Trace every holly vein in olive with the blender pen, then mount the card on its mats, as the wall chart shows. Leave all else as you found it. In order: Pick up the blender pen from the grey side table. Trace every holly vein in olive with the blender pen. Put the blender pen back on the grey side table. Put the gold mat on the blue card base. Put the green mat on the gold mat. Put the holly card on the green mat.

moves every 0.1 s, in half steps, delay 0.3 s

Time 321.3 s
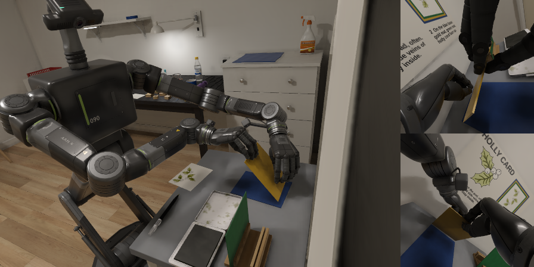C527 R532608419562570463566429476000t515539624i522552626m505552625r487549621l473548609e429592387 L550627408490593466495534594000t514455624i522447626m504448625r487449622l472447609e504591505

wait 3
R503504498499502498500
R508510494499504498500
R511514494498506501500
R509514496498506501500
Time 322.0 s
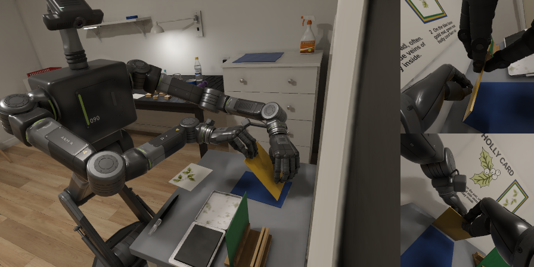C527 R532608419562569463566429476000t515540624i522552626m505551625r488549621l473548609e429591387 L550627408490593466495534594000t514455624i522447626m504448625r487449622l472447609e504591505

R506508498
hold
hold
hold
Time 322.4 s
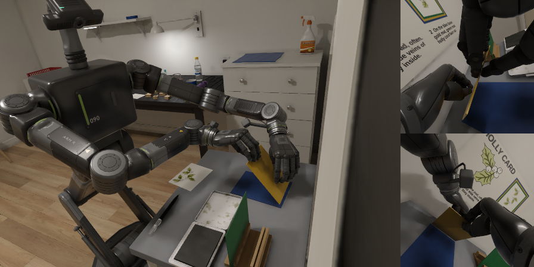C527 R535611418560569460565429474000t515540624i522552626m505551625r488549621l473548609e430592390 L550627408490593466495534594000t514455624i522447626m504448625r487449622l472447609e504591505

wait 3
R497500500
R497502500
R497504500
R496504501
R489508506
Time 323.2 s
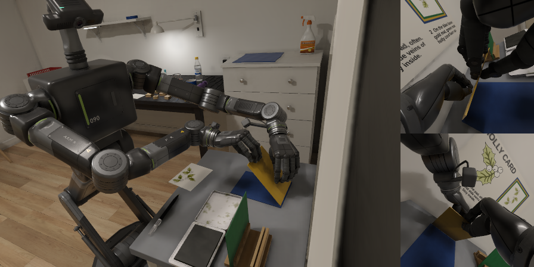C527 R535611418560569460565429474000t515540624i522552626m505551625r488549621l473548609e430592390 L550627408490593466495534594000t514455624i522447626m504448625r487449622l472447609e504591505

R482514509t502509497m500498498r500497499
R475524514
R471532515e492516503
R469540516 L499498498
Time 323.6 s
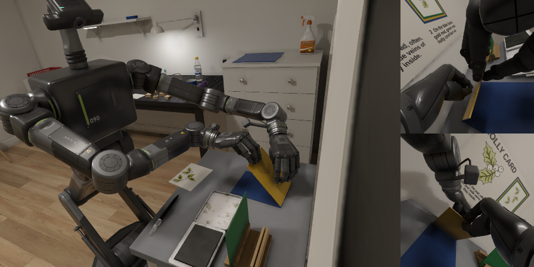C527 R534613418560569460565429474000t515540624i522552626m505551625r488549621l473548609e430593390 L550627408490593466495534594000t514455624i522447626m504448625r487449622l472447609e504591505

R472544516
R475548514 L499496498
R478548511
R482544509
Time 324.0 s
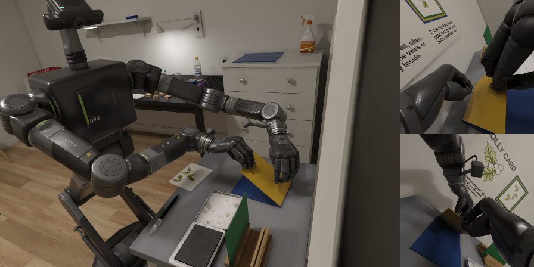C527 R529619421560569460565428474000t516539624i522552626m504551624r487548621l473548609e428597391 L550627408490593466495534594000t514455624i522447626m504448625r487449622l472447609e504591504

R486540508t500511497m500499500
R491532504e489524516
R494524502e488522514
R496512501500500503500e492514509
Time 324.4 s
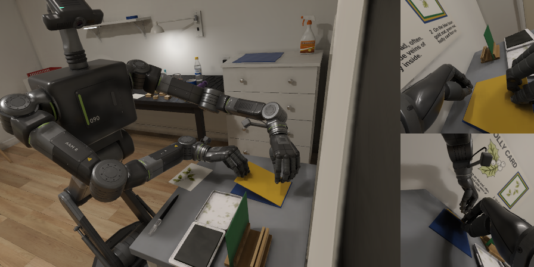C527 R525629424560569460565428474000t517538625i522553626m504551624r488547621l473548609e425602393 L550627408490593466495534594000t514455624i522447626m504448625r487449622l472447609e504591504

R497504500
hold
hold
R497498500
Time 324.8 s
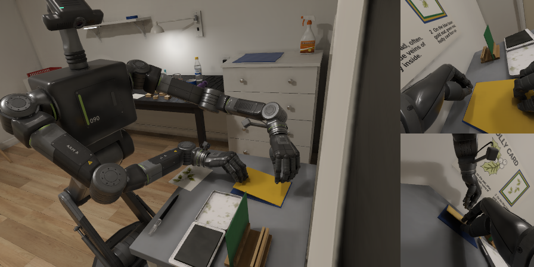C527 R524634425560569459565428475003t517534626i522553626m504552624r488547621l473548609e423606395 L550627408490593466495534594000t514455624i522447626m504448625r487449622l472447609e504591504

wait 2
L488522507
L478544514
L480546513
Rt499516495m500499500r500501501 L491528504
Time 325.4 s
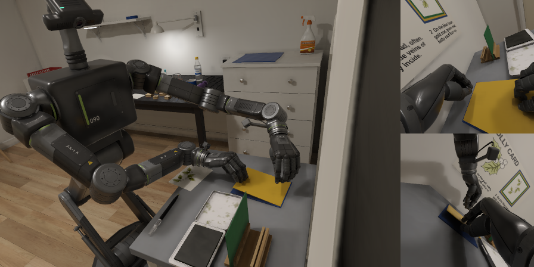C527 R524634425560569459565428475003t517534626i522553626m504552624r488546621l473548609e422606395 L550627408490593466495534594000t514455624i522447626m504448625r487449622l472447609e504591504

L497516500
L497512500
hold
L497506500
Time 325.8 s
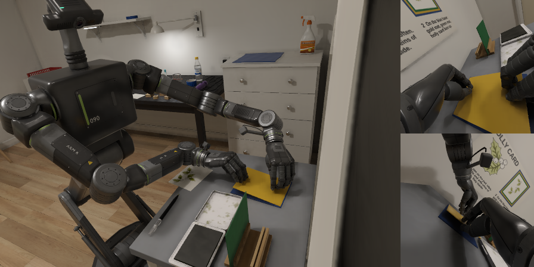C527 R524634425560569459565428475003t517534626i522553626m504552625r488547621l473548609e422606395 L547635410490593466495534594000t514455624i522447626m504448625r487449622l472447609e502595507

hold
hold
R498498501504500505500t499508498i499496499
R498496504507500510500t500501500i500501500m500499500
R496496505510500513500t500499500m500501500r500501500l500501500
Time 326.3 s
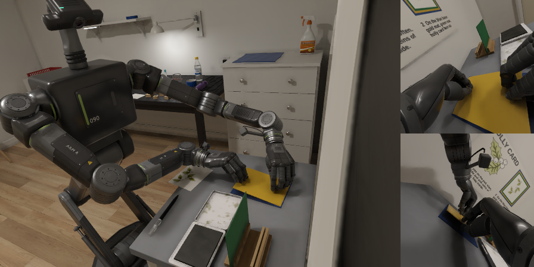C527 R524635424560569459565428475003t517534626i522553626m504552625r488547622l473548609e422606395 L547636410490593465494534594000t515454624i522447626m504448625r487449622l472447609e502595506

R495496506508498514500t500501500
R492496509508498514500t500500499i500501500r500501500 L497506500
R489494508508500514500t500501500i500499500
R486494508508500514500t500496499i500507500m500505500r500506500l500505500 L496506501
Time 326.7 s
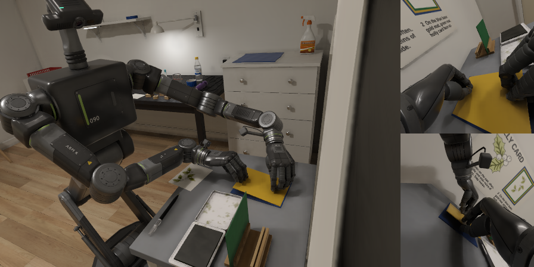C527 R524635425557573461568432472006t516533626i521554627m504553625r488548622l473548609e423606395 L547636410490593465494534594000t515454624i522447626m504448625r487449622l472447609e502595506

R486494508508500511500t499500499i500508499m500503500 L496506501
R485494506508500511500t499496498i500514500m500508500r500508500l499512500
R484494509506500511500t499493499i500511499m500512501r500511500l499514500 L497500500
R483486508503500508500t499495500m500510501l500510500
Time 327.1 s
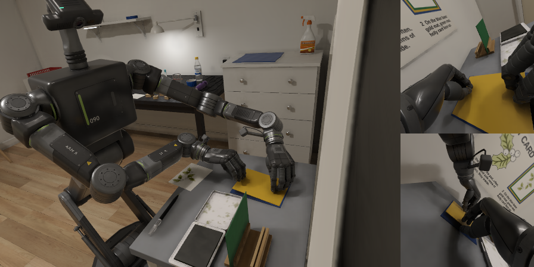C527 R522634427549581466575442469011t517530626i521556627m504556625r488552621l473552609e423606395 L547637410490593466495534594000t514454624i522447626m504448625r487449622l472447609e502596506

R483476510500500500500i500502499r500510500l500509500 L497498500
R483460508493502488500e502494493 L497486500
R486448508485500474500e504492492 L497468500
R489440506480500467500e504492492 L499438498
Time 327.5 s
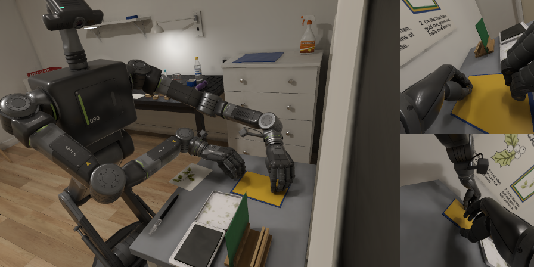C527 R519633429544585469578447467028t515525625i521568625m504567625r488563621l473566609e423606394 L547637410490593466494534594000t514454624i522447626m504448625r487449622l472447609e502596506

R490444503479500469500e504492495 L497422500
R493462500487500480500 L498440501
R497484500496500491500
hold
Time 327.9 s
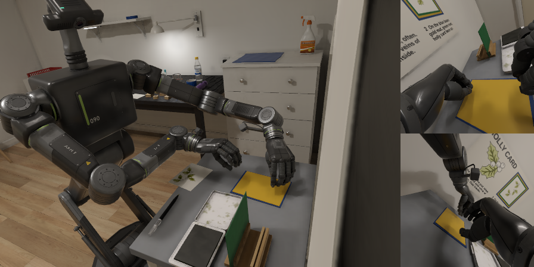C527 R517622430557572461568432473028t515525625i521568625m504568626r488568621l473570609e423605393 L547629410490593466495534594000t514454624i522447626m504448625r487449622l472447609e503594507

hold
L497496500
hold
hold
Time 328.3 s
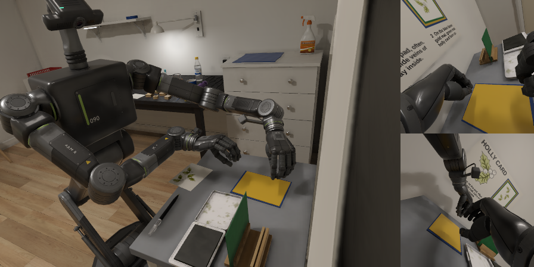C527 R517619430562567458563426476028t515525625i521568625m504568626r488568621l473570609e423604392 L547624410490593466495534594000t514454624i522447626m504448625r487449622l472447609e504591508

L497498500
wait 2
R497496500 L497496500
Re504504499 L497494500e505500504
R497494500e508512497 Le508506507
Re511520494 Le510516507
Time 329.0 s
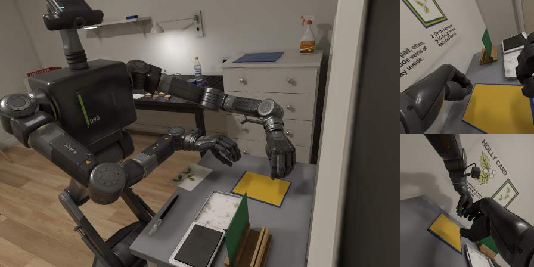C527 R517619430562567459563427476028t515525625i521568625m504568626r488568621l473570609e423604392 L547624410490593466495534594000t514454624i522447626m504448625r487449622l472447609e504591508

Re514524495 Le512522509
Re517530492 L497494500e514526509
Re518532494 Le516528508
Re521534494 Le516530508
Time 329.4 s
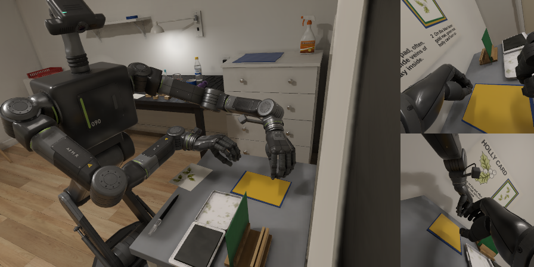C527 R517619430562567459563427476028t515525625i521568625m504568626r488568621l473570609e424606392 L547624410490593466494534594000t514454624i522447626m504448625r487449622l472447609e506592509

Re521534494 Le518530507
R497496500e521534494 Le516530505
Re520532497 L497496500e515528504
R497498500e517526500 L497498500e512524503
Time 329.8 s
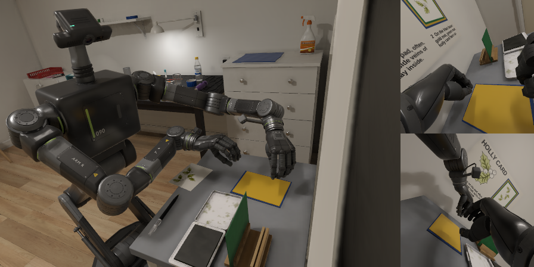C527 R517619430562567459564427476028t515525625i521568625m504568626r488568621l473570609e428613390 L547624410490593466494534594000t514454624i522447626m504448625r487449622l472447609e509598511

R497500500e514520499 L497500500e510518500
R497500500e510514500 Le507512500
hold
hold
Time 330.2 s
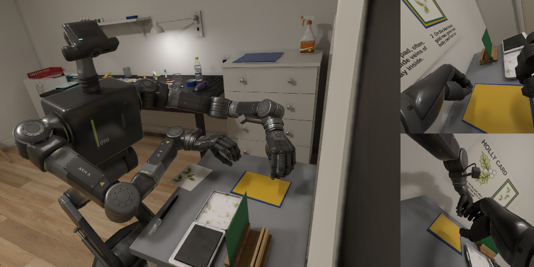C527 R517619430562567459563427476028t515525625i521568625m504568626r488568621l473570609e431619389 L547624410490593466494534594000t514454624i522447626m504448625r487449622l472447609e512603512

hold
hold
hold
hold
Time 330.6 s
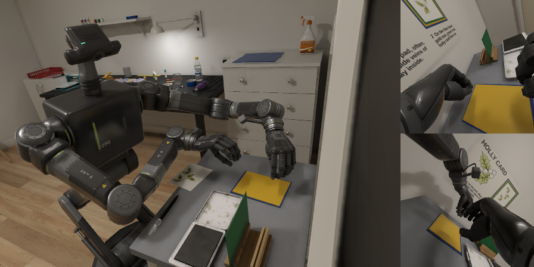C527 R517619430562567458563427476028t515525625i521568625m504568626r488568621l473570609e432621388 L547624410490593466495534594000t514454624i522447626m504448625r487449622l472447609e513605513

R468486474503488508500t500508500i500496501m500494500r500496500l500495500e488478441 L481464475506486501500t502494498i499506498m500501500r500499500l500499500
R436474448508474517500e465468394 L463430451508470501500t501503499i499499499m500495500r500493500l499493500
R419466433510468520500t500507500i500495500m500494500r500495500l500495500e442470381 L449408433511462502500t501515501i500487501m500490500r500488500l500488500
R419470436511468522500t500506499i500493499m500494499r500495500l500495500e432478394 L446418433512462503500t500519501i500484501m500485501r500486500l500487500
R424470442509468521500t500506500i500493500m500494500r500495500l500495500e423486408 L450434435512462503500t500515501i500489500m500489501r500490500
